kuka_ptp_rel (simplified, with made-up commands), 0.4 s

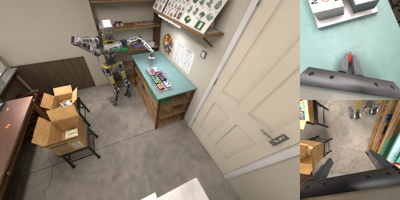R joints -15 135 39 98 -45 97 -147, 370 -283 1219, 0 0 -100, 0 100 0, 110. L joints 88 92 -122 80 -50 52 -89, 342 522 820, 27 -38 -89, -82 -57 0, 11. Torso joints 417. Base. Camera 1604 -788 1882, -47 49 -73, 70 71 2

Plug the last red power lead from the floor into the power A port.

R: PTP_REL {A1 -0.05, A2 0.00, A3 -0.01, A4 -0.05, A5 -0.02, A6 -0.01, A7 -0.05}
L: PTP_REL {A1 4.12, A2 4.14, A3 12.24, A4 7.48, A5 -15.91, A6 14.06, A7 13.14}
L: GRIP(0.0)
